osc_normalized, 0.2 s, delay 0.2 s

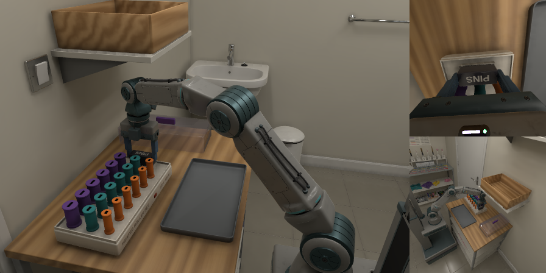R 620 -234 909, 0 0 -100, -100 6 0, 79. Base. Camera 234 599 1450, 18 -87 -46, -98 -21 1

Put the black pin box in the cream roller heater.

[0.000, 0.000, -0.026, 0.000, 0.000, 0.000, -0.29, 0.000, 0.000, 0.000]
